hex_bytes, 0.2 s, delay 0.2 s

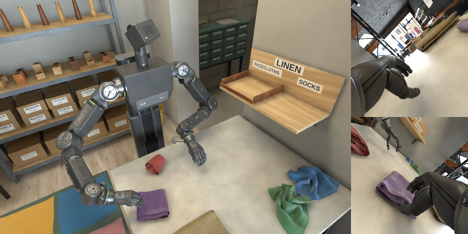R -246 856 545, 40 92 5, 91 -40 11, 39, tips 12 13 104, 17 65 105, 3 66 105, -10 66 102, -23 68 92. L 50 851 758, 20 89 -42, -39 46 80, 40, tips 13 -13 104, 18 -66 105, 4 -65 106, -11 -66 102, -23 -67 92. Base. Camera 907, -4 58 81, 100 8 0

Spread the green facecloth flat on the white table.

7F78057C08487E880C831800800800800800800800800800800800800800800800800800800800800800820800800800800800800800800800800800800800800800800800800
